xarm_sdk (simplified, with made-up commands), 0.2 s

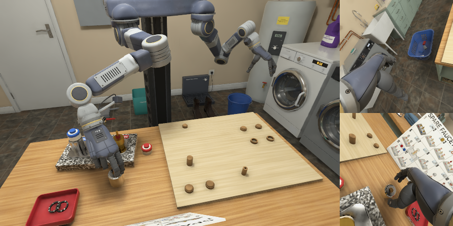R 562 -420 82, -1 0 -100, 98 22 -1, 63, tips 15 8 124, 23 86 126, 6 86 125, -10 40 66, -22 39 59. L 348 424 170, 0 0 -100, -80 -60 0, 96, tips 15 12 123, 21 -106 124, 4 -106 125, -13 -107 122, -28 -104 102. Base. Camera 1005 -417 539, -76 34 -55, 42 91 -2
right.set_servo_cartesian([561.6, -419.8, 82.4, -179.6, -0.3, 102.7])
right.set_gripper_position(559)
right.move_thumb(14.9, 7.8, 124.3)
right.move_index(23.4, 86.1, 125.7)
right.move_middle(5.9, 85.7, 125.3)
right.move_ring(-9.9, 40.1, 65.7)
right.move_little(-21.7, 39.3, 59.1)
left.set_servo_cartesian([348.3, 423.5, 169.6, 179.9, 0.0, -52.8])
left.set_gripper_position(850)
left.move_thumb(15.0, 12.0, 123.1)
left.move_index(21.1, -105.7, 124.2)
left.move_middle(4.0, -106.2, 125.3)
left.move_ring(-12.5, -106.9, 121.5)
left.move_little(-28.1, -104.4, 102.2)
base.move(0.0, 0.0, 0.0)

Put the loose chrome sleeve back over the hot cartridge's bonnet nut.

right.set_servo_cartesian([565.3, -420.7, 74.8, -179.8, 0.0, 103.2])
right.set_gripper_position(556)
right.move_thumb(15.2, 7.4, 124.2)
right.move_index(23.4, 85.9, 125.7)
right.move_middle(5.9, 85.8, 125.3)
right.move_ring(-10.0, 40.6, 65.0)
right.move_little(-21.4, 39.3, 59.1)
left.set_servo_cartesian([348.2, 423.6, 168.7, 179.9, 0.0, -52.8])
